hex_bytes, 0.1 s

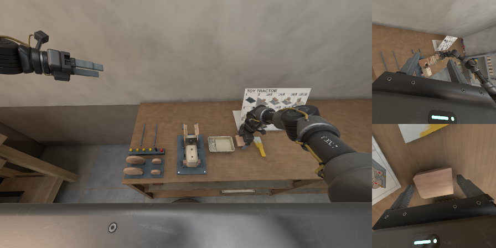R 375 817 439, 1 100 0, 3 0 -100, 108. L -319 290 435, 74 50 44, 67 -61 -43, 70. Base. Head 0 55. Camera 1623, 0 82 57, 100 0 0

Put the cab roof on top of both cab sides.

7FB7FE8058008008000538008008008008008005DA800800800800800
